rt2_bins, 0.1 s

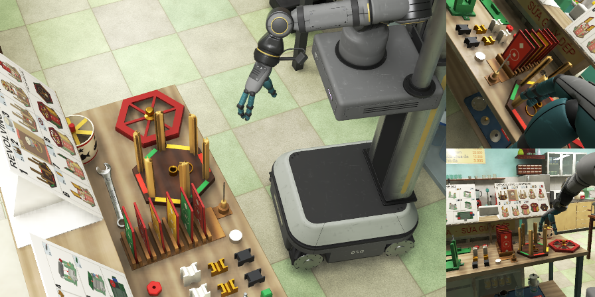R 416 251 206, -15 7 -99, 83 54 -9, 81, tips 13 -10 103, 18 89 104, 3 90 105. Base. Camera 727 1390 1507, -12 -61 -78, -99 17 1

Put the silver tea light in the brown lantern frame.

0 128 128 129 127 129 128 0 128 128 128 128 128 128 128 128 128 128 128 128
